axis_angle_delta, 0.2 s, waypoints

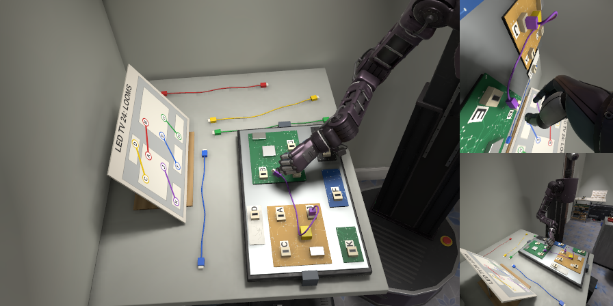R 385 -378 110, 9 -78 -61, 99 11 1, 14, tips 13 21 104, 13 57 105, 6 36 63, -8 34 56, -18 33 50. Base. Camera 1019 -71 1040, -50 -38 -78, -55 83 -6

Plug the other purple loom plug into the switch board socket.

position: 0.0 0.0 -0.3; rotation: 0.95 -0.25 -0.18 0.3; gripper: 1.3; thumb: 0.0 0.0 0.0; index: -0.1 0.0 0.0; middle: 0.0 0.0 -0.1; ring: 0.0 0.0 0.0; little: 0.0 0.0 0.0
base: 0.0 0.0 0.0
